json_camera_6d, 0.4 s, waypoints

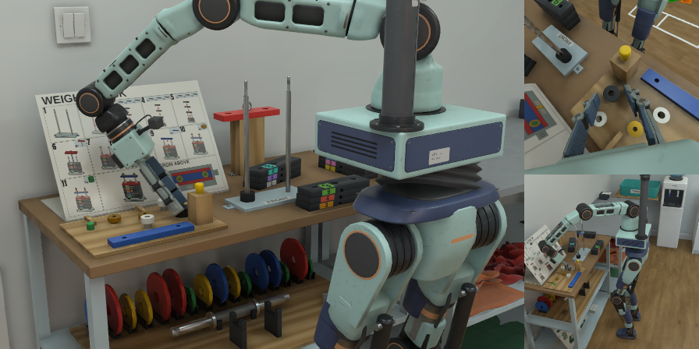R -192 58 1516, 58 79 21, -2 27 -96, 56. Base. Camera 502, 0 -96 -27
{"arm": {"position": [-0.192, 0.058, 1.516], "rotation": [0.815, -0.555, -0.169, -0.015, 0.272, -0.962], "gripper": 0.056}, "base": [0.000, 0.000, 0.000]}

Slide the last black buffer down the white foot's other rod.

{"arm": {"position": [-0.189, 0.063, 1.517], "rotation": [0.816, -0.550, -0.175, -0.021, 0.275, -0.961], "gripper": 0.056}, "base": [0.000, 0.000, 0.000]}
